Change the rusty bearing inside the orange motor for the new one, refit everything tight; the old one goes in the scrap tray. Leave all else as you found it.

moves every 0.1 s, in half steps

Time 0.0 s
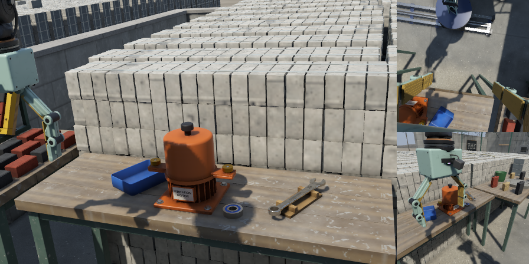C520 R387590483500600500407500536176e383422399

hold
R500482500500496500500
R500454500500490500492
R510428508500484500500
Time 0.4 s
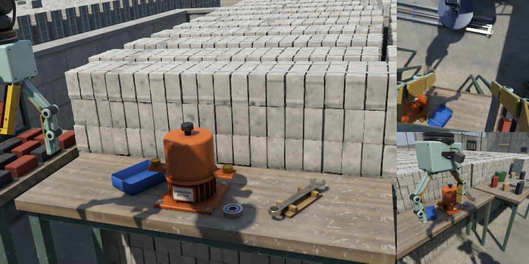C520 R387584483500600500405500531168e383421396

R525418521500476500489
R545434540498472500500
R562462554498472500486
R576488568498474500500
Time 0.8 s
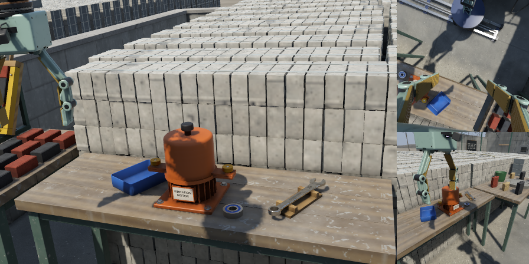C520 R397572492500600500401500511145e387419394

R580498571500472500487
R582500571502472498500
R582502571502472498487
R580500571502472498500
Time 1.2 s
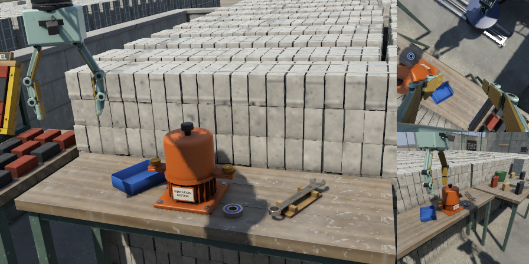C520 R414571507499600498400499490123e396428405

R582500571504472497487
R580500571504472497500
R580500571504474497487
R581502573504472499500
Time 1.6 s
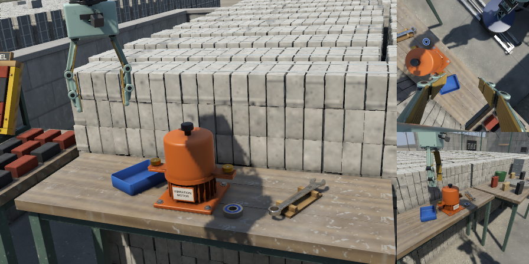C520 R431570522499600498405499470102e405439416

R582500571504472499492
R579510567504472497500
R573526564504474497500
R555544550504476497500
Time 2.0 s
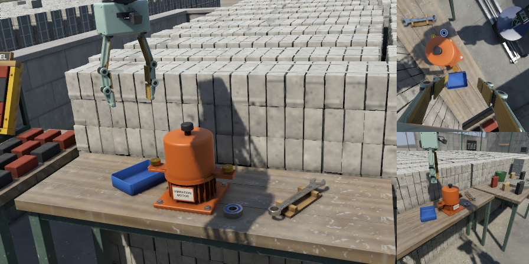C520 R447573536499600498413498451096e415454427

R533558530504480497500
R513548512504486497500
R505526505
R502508502504498497500
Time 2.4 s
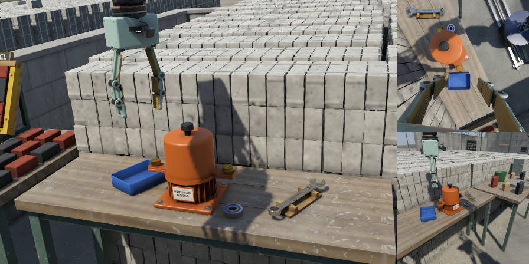C520 R450581539499600499417499444096e418462432

hold
hold
hold
R518520498500500500489
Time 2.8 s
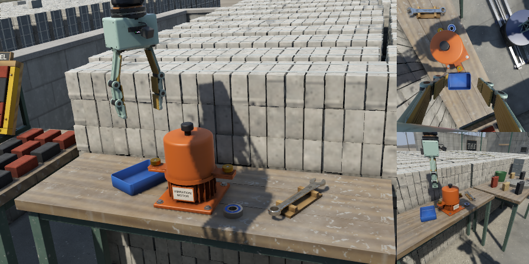C520 R450581539500600500417500444096e417461431

R534542495500500500467
R536570495
R522582497502502500460
R508588500502502500460
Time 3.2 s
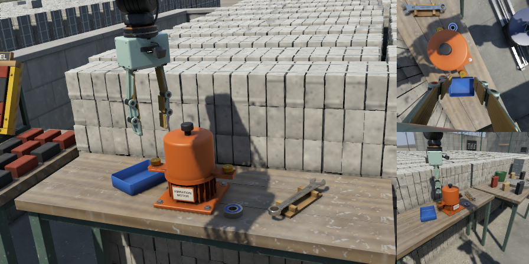C520 R456596538500600500417500444063e422466434

R502588500500500500471
R500568500
R500548498
R500524500
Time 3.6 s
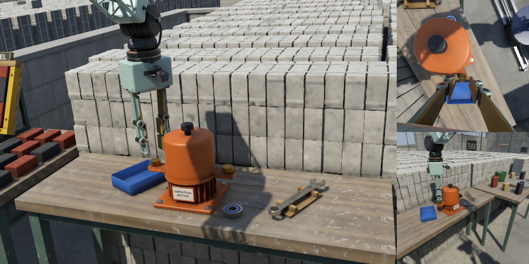C520 R456610538499600499417499444042e423473438

R500510500
R500504500
hold
hold
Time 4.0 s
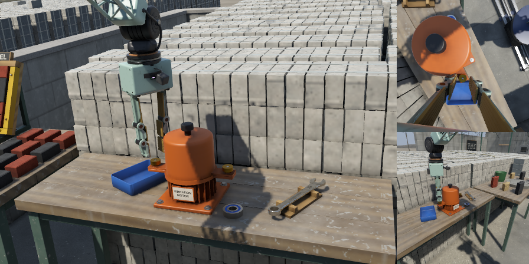C520 R456611538500600500417499444042e423473438

hold
R500510500500516500500
R500522500500532500497
R500530502500538500500
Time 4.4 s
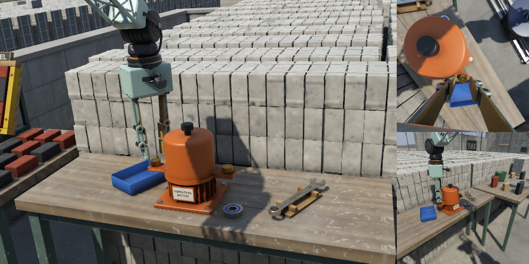C520 R456614538500600500410499457039e423474438

R500528500500538500500
R500526500502538500496
R500524500502536498500
R500514500500522498500
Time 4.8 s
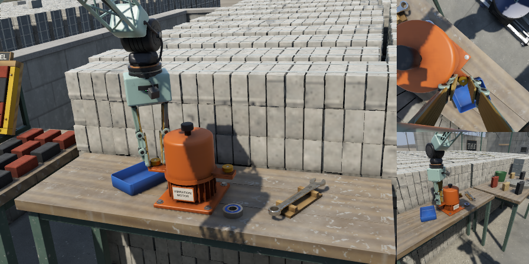C520 R456619538500600500401500483035e424477440

R498506500500508500500
hold
R500498500500498500465
hold
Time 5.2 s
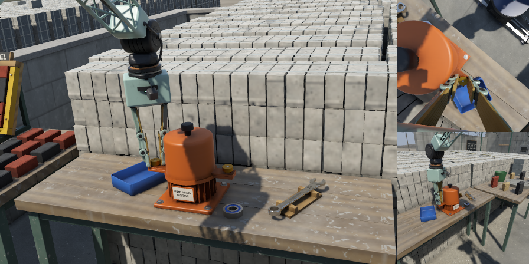C520 R456619538500600500401500484028e424477440

R500500500500500500500
hold
hold
hold
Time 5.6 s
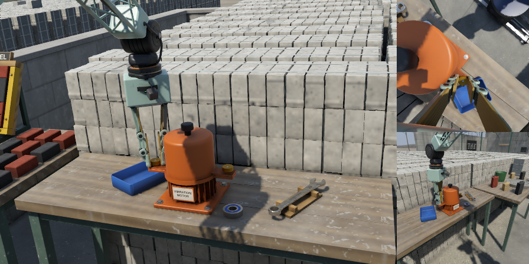C520 R456619538500600500401500484027e424477440

R500500500500466500500
R500500500500432500500
R500500500500420500500
R500500500500420500500
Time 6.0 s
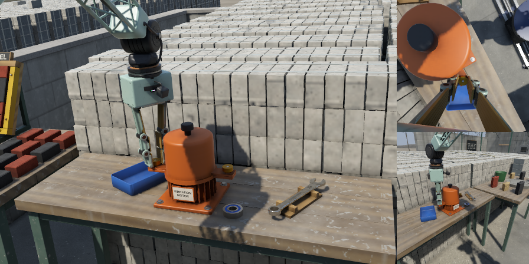C520 R456619538500600500419500441027e424477440

R500500500500420500500
R500500500500420500500
R500500500500426500510
R500502500500456500507
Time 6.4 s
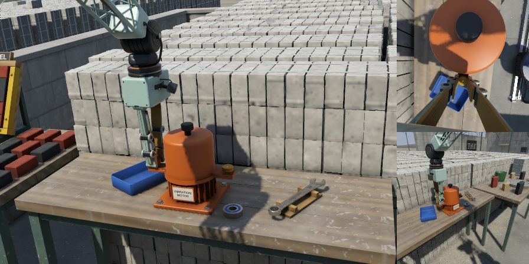C520 R456619538500600500462500408027e424477440

hold
R500502500500498500500
R496500501
R484498510
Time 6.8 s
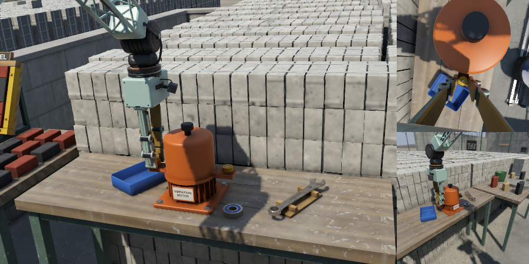C520 R455619538500600500464500407035e424477440

R477500515
R498500509
R528500496
R544500487
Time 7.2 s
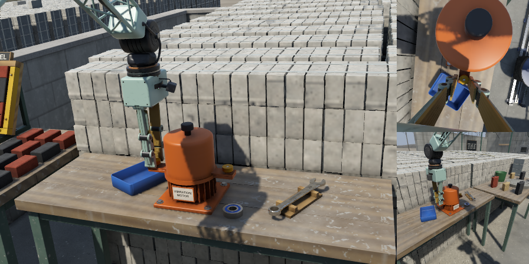C520 R456619539500600499464499407035e423479441

R542500485
R523500483
R501500484
R476500495
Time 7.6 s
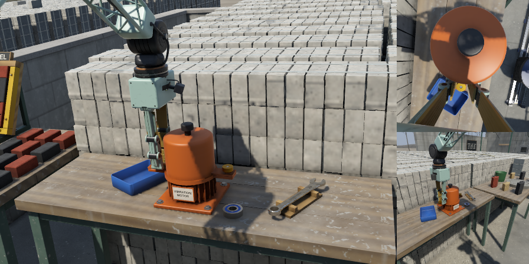C520 R460620536500600500464500407035e426477439

R463498510
R456498515
R460500514
R477500517
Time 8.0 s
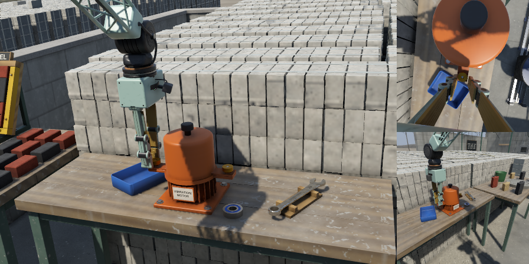C520 R452619539500600500464500407035e422476440

R499500516
R524500505
R537500492
R546500486
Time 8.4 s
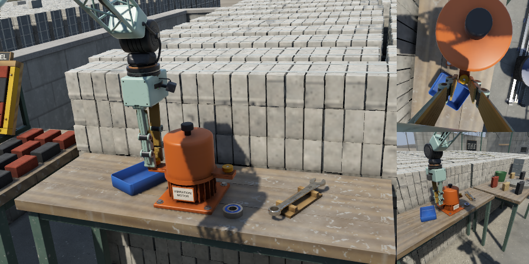C520 R456619539500600499464499407035e423479441

R542500485
R525500483
R501500484
R476500495
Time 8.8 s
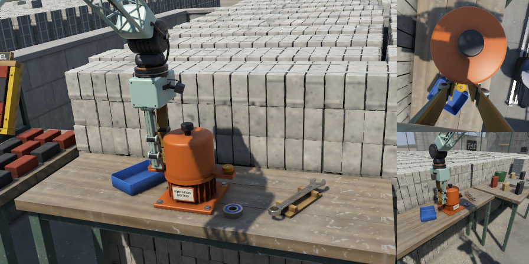C520 R460619536500600500464500407035e427477439

R463500508
R454500514
R458500515
R477502517
